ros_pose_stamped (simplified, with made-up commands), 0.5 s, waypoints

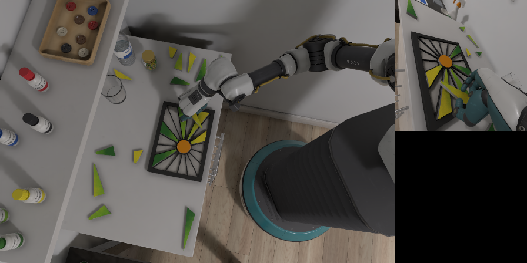R 447 -377 39, 5 -1 -100, 97 24 4, 8, tips 18 30 107, 18 62 108, 7 45 63, -10 43 56, -22 42 51. Base. Camera 529 -74 1038, -8 -23 -97, -94 33 -1
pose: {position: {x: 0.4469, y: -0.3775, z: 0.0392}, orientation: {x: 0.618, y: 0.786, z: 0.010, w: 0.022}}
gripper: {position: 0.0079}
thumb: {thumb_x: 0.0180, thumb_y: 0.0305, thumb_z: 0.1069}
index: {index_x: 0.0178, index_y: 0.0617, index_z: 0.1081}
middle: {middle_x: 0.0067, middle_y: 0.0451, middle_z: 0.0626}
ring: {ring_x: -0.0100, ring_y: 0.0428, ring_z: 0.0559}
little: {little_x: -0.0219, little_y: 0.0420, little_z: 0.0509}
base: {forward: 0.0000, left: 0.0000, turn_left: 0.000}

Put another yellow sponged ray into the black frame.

pose: {position: {x: 0.4498, y: -0.3375, z: 0.0390}, orientation: {x: 0.874, y: 0.485, z: -0.012, w: 0.029}}
gripper: {position: 0.0000}
thumb: {thumb_x: 0.0181, thumb_y: 0.0363, thumb_z: 0.1041}
index: {index_x: 0.0190, index_y: 0.0550, index_z: 0.1055}
middle: {middle_x: 0.0067, middle_y: 0.0451, middle_z: 0.0625}
ring: {ring_x: -0.0101, ring_y: 0.0433, ring_z: 0.0556}
little: {little_x: -0.0215, little_y: 0.0422, little_z: 0.0506}
base: {forward: 0.0000, left: -0.0001, turn_left: 0.000}
